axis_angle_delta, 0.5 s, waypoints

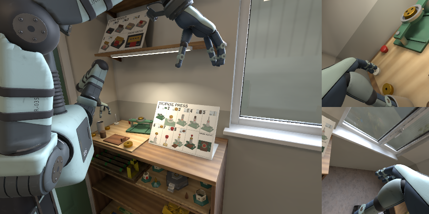R 474 -208 511, 0 0 -100, 100 0 0, 81, tips 13 -10 103, 18 89 104, 3 90 105, -11 90 102. L 117 609 164, 1 0 -100, -65 -76 0, 76, tips 12 5 105, 20 -84 106, 6 -84 105, -8 -34 55. Base. Camera 297 -560 507, 21 94 -26, 97 -23 -5

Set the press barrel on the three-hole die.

right position: -0.1 0.0 0.0; rotation: 0.47 -0.88 -0.06 0.1
left position: -5.1 0.8 -1.2; rotation: -0.01 0.01 1.00 16.2; gripper: 7.6; thumb: 0.0 0.0 0.0; index: 0.0 0.0 0.0; middle: 0.0 0.0 0.0; ring: 0.0 0.0 0.0
base: 0.0 0.0 0.0
